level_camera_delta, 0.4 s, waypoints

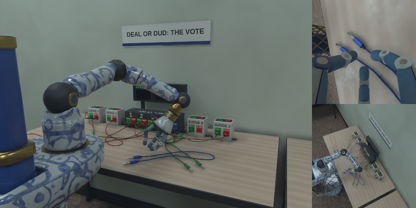R -39 432 1103, -61 78 -16, 75 63 19, 26, tips 0 -21 146, 18 11 147, -18 11 147. Base. Camera 489, 0 21 98, 100 2 0

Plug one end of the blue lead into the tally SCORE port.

R446545484501501500501t500501500i498499500m501499500 B500500500
